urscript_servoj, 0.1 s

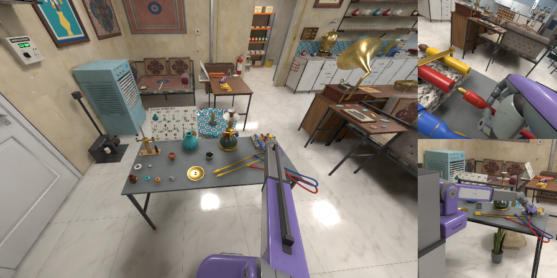R joints 17 78 258 -32 -49 82, 844 -301 35, 31 7 -95, 21 -98 0, 0, tips 18 38 104, 19 58 104, 7 33 70, -8 29 64, -17 31 57. Torso joints 629. Base. Camera 41 175 858, 76 4 -65, 5 -100 0
servoj([0.2938, 1.3698, 0.258, -0.5601, -0.8559, 1.4390])
rq_move(255)
set_thumb([0.018, 0.038, 0.104])
set_index([0.019, 0.058, 0.104])
set_middle([0.007, 0.033, 0.070])
set_ring([-0.008, 0.029, 0.064])
set_little([-0.017, 0.031, 0.057])
set_torso([0.629])
set_base([0.000, 0.000, 0.0000])

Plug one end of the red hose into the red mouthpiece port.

servoj([0.2936, 1.3694, 0.257, -0.5602, -0.8512, 1.4400])
set_thumb([0.021, 0.058, 0.089])
set_index([0.024, 0.037, 0.087])
set_middle([0.007, 0.033, 0.071])
set_ring([-0.008, 0.029, 0.063])
set_base([0.000, 0.000, 0.0001])
